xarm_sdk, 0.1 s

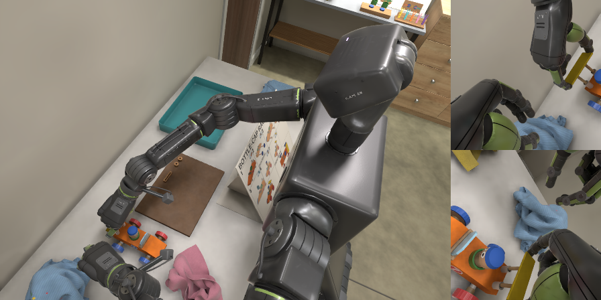R 498 219 115, 33 -5 -94, 0 100 -5, 48, tips 15 3 124, 15 87 125, 6 45 63, -10 43 56, -22 42 51. L 444 349 175, 39 13 -91, -88 36 -32, 20, tips 15 -29 125, 24 -64 125, 6 -64 126, -10 -40 66, -22 -39 59. Base. Camera 132 454 963, 17 -60 -78, -91 -40 11
right.set_servo_cartesian([497.6, 218.9, 115.0, -177.0, 19.3, -178.9])
right.set_gripper_position(426)
right.move_thumb(14.9, 3.0, 124.4)
right.move_index(15.4, 87.4, 125.2)
right.move_middle(6.1, 44.9, 63.0)
right.move_ring(-9.8, 43.2, 55.7)
right.move_little(-22.0, 42.0, 51.0)
left.set_servo_cartesian([443.7, 348.7, 174.9, -160.6, 14.5, -107.3])
left.set_gripper_position(178)
left.move_thumb(15.2, -29.2, 124.5)
left.move_index(23.8, -64.1, 125.4)
left.move_middle(6.3, -64.5, 125.5)
left.move_ring(-9.7, -40.5, 65.7)
left.move_little(-21.7, -39.3, 59.5)
base.move(0.0, 0.0, 0.0)

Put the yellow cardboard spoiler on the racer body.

right.set_servo_cartesian([498.2, 217.9, 110.7, -177.1, 19.4, -178.9])
right.set_gripper_position(290)
right.move_thumb(15.3, 15.0, 124.5)
right.move_index(16.1, 75.1, 125.1)
right.move_middle(6.1, 44.3, 62.9)
right.move_ring(-9.9, 43.4, 55.6)
right.move_little(-21.6, 42.0, 51.0)
left.set_servo_cartesian([443.7, 348.5, 175.0, -160.6, 14.5, -107.4])
left.set_gripper_position(182)
left.move_thumb(15.2, -28.5, 124.6)
left.move_index(23.7, -63.8, 125.4)
left.move_middle(6.3, -64.4, 125.6)
left.move_ring(-9.7, -40.5, 65.8)
left.move_little(-21.3, -39.3, 58.9)
